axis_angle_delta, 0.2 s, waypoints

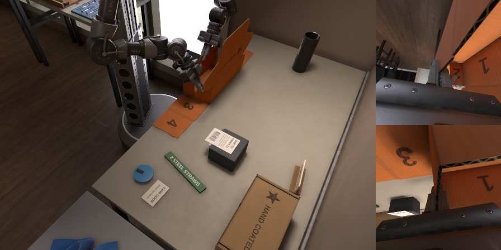R 354 -320 86, 54 -15 -83, 28 96 0, 3. L 327 -114 103, -23 -61 -76, 92 -38 4, 3. Base. Camera 463 -1210 884, -12 64 -76, 98 20 1

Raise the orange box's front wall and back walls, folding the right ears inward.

right position: 0.1 0.5 -0.1; rotation: -0.02 0.11 0.99 4.5; gripper: 2.4
left position: 0.0 -0.1 0.0; rotation: -0.27 0.88 -0.38 0.2; gripper: 0.0
base: 0.0 0.0 0.0
